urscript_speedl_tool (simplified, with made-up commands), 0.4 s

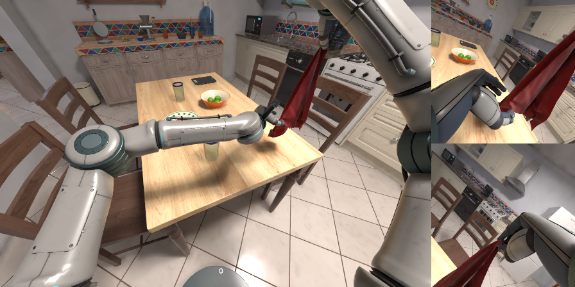R 323 79 504, 33 89 31, 67 -45 59, 0, tips 15 46 119, 21 57 122, 4 55 122, -13 52 120, -28 54 107. L 234 308 467, 88 42 24, 26 1 -97, 44, tips 15 -18 122, 21 -77 123, 4 -77 123, -13 -78 120, -27 -79 107. Camera 540, 0 69 73, 100 0 0

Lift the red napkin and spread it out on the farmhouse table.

right: speedl(in_tool([0.000, 0.000, 0.000, 0.00, 0.00, 0.00]), a=5)
right: rq_move(255)
right: set_thumb([0.000, 0.000, 0.000])
right: set_index([0.000, 0.000, 0.000])
right: set_middle([0.000, 0.000, 0.000])
right: set_ring([0.000, 0.000, 0.000])
right: set_little([0.000, 0.000, 0.000])
left: speedl(in_tool([0.026, 0.003, 0.046, 0.00, 0.00, 0.00]), a=5)
left: rq_move(164)
left: set_thumb([0.001, -0.007, 0.000])
left: set_index([0.000, 0.011, 0.000])
left: set_middle([0.000, 0.009, 0.000])
left: set_ring([0.000, 0.012, 0.000])
left: set_little([0.000, 0.013, 0.001])
